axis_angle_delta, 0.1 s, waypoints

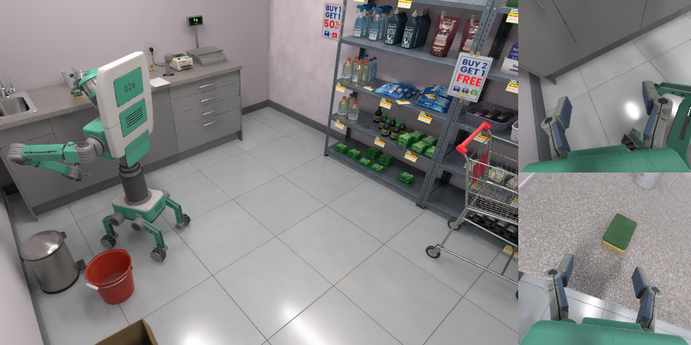R 659 -390 999, 65 -28 -70, -40 -92 -1, 88. L 379 87 565, 47 -57 -67, -77 -64 0, 102. Base. Camera -1434 1544 1955, 25 -78 -57, -95 -30 0

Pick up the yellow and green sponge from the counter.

right position: 6.1 -5.0 0.1; rotation: -0.01 0.00 -1.00 9.2
left position: 0.0 0.0 0.0; rotation: -0.71 -0.59 0.38 0.5
base: 0.0 0.0 0.0
